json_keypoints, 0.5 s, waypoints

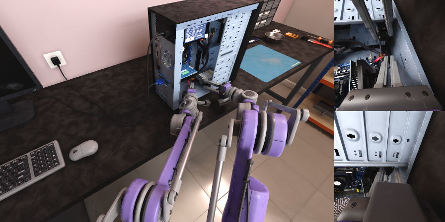R 503 -615 913, 97 13 -20, -20 -2 -98, 28. L 543 -551 905, 70 -68 -21, -16 15 -98, 5. Camera 28 -44 1474, 56 -38 -74, -56 -83 0
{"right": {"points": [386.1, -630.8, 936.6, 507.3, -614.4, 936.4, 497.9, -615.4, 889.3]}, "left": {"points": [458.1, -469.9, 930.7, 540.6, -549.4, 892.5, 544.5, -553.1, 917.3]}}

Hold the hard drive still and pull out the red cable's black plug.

{"right": {"points": [386.7, -630.3, 937.9, 505.1, -614.5, 922.4, 500.9, -615.1, 902.8]}, "left": {"points": [438.9, -458.6, 930.2, 525.3, -534.7, 894.7, 528.5, -537.5, 914.2]}}
